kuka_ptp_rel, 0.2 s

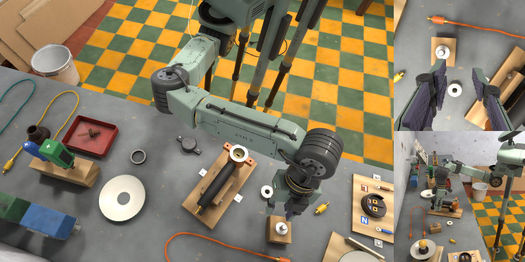R joints -19 107 -77 83 95 -99 61, 516 520 176, 16 14 -98, 67 -74 0, 36. Torso joints 604. Base. Camera 750 466 824, -32 -34 -89, -74 68 0

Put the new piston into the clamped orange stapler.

PTP_REL {A1 -4.80, A2 -1.46, A3 -2.46, A4 -4.84, A5 -1.43, A6 1.28, A7 -1.32}
